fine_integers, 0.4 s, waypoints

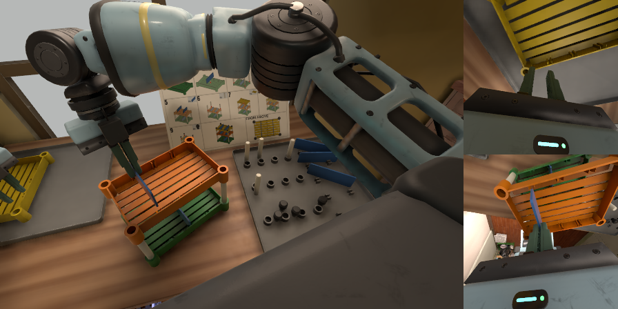R 435 32 227, -26 -9 -96, 30 -95 0, 2. L 633 362 75, 0 0 -100, 77 -64 0, 24. Base. Camera 106 -33 546, 64 -29 -71, -41 -91 0
43481,3223,22690,30286,4687,-4265,242,63317,36215,7530,-28438,-13329,26,2417,0,0,0

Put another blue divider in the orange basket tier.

43445,3335,20441,30363,4716,-4211,0,63337,36218,7510,-28444,-13297,21,2417,5,-4,0
